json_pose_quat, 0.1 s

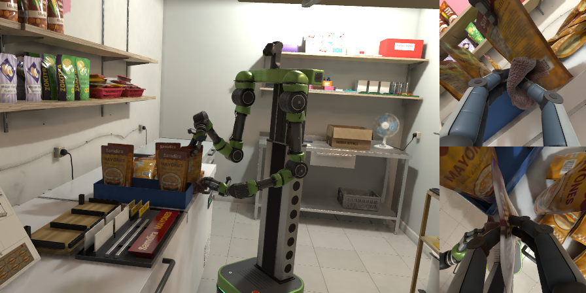R 468 -177 1079, 43 1 -90, 3 -100 0, 0, tips 0 -10 147, 12 1 146, -12 4 147. L 433 -61 934, 59 -78 23, -44 -54 -72, 0, tips 0 12 145, 12 -6 147, -12 -6 147. Base. Camera 1457 1576 1477, -55 -82 -17, -83 55 6
{"right": {"position": [0.468, -0.177, 1.079], "rotation": [0.001, -0.976, -0.013, -0.218], "gripper": 0.000, "thumb": [0.000, -0.010, 0.147], "index": [0.012, 0.001, 0.146], "middle": [-0.012, 0.004, 0.147]}, "left": {"position": [0.433, -0.061, 0.934], "rotation": [0.037, 0.399, -0.477, 0.782], "gripper": 0.000, "thumb": [0.000, 0.012, 0.145], "index": [0.012, -0.006, 0.147], "middle": [-0.012, -0.006, 0.147]}, "base": [0.000, 0.000, 0.000]}

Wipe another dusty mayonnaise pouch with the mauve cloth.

{"right": {"position": [0.468, -0.176, 1.080], "rotation": [0.002, -0.976, -0.012, -0.218], "thumb": [0.000, 0.012, 0.136], "index": [0.012, -0.011, 0.140], "middle": [-0.012, -0.012, 0.140]}, "left": {"position": [0.456, -0.092, 0.917], "rotation": [0.066, 0.375, -0.458, 0.803], "thumb": [0.000, -0.010, 0.134], "index": [0.012, 0.013, 0.137], "middle": [-0.012, 0.013, 0.138]}}
